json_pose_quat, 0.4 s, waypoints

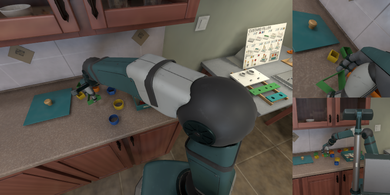R 367 490 987, -7 6 -100, 66 76 0, 46, tips 15 16 125, 24 77 125, 6 78 126. Base. Head 6 50. Camera 17 182 1426, 64 7 -76, 11 -99 0
{"arm": {"position": [0.367, 0.490, 0.987], "rotation": [0.042, -0.349, -0.936, -0.016], "gripper": 0.046, "thumb": [0.015, 0.016, 0.125], "index": [0.024, 0.077, 0.125], "middle": [0.006, 0.078, 0.126]}, "base": [0.000, 0.000, 0.000], "head": [0.106, 0.867]}

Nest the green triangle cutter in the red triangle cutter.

{"arm": {"position": [0.400, 0.335, 0.989], "rotation": [0.044, -0.466, -0.883, -0.024], "gripper": 0.043, "thumb": [0.015, 0.019, 0.125], "index": [0.024, 0.076, 0.125], "middle": [0.006, 0.077, 0.125]}}
